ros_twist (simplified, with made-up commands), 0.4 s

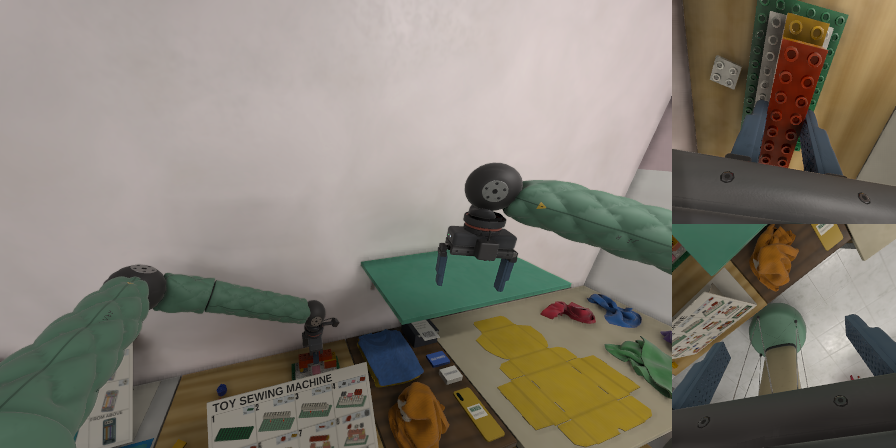R 615 -200 578, -1 0 -100, 0 -100 0, 110. L 763 203 86, 0 0 -100, -93 -36 0, 31. Base. Camera 158 15 872, 92 16 -36, 17 -99 0

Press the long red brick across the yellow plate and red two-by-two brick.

right_twist: {linear: {x: -0.011, y: 0.001, z: 0.005}, angular: {x: 0.00, y: -0.01, z: 0.00}}
right_gripper: {position: 0.110}
left_twist: {linear: {x: -0.007, y: 0.001, z: 0.010}, angular: {x: 0.00, y: -0.02, z: 0.00}}
left_gripper: {position: 0.046}
cmd_vel: {linear: {x: 0.000, y: 0.000}, angular: {z: 0.000}}
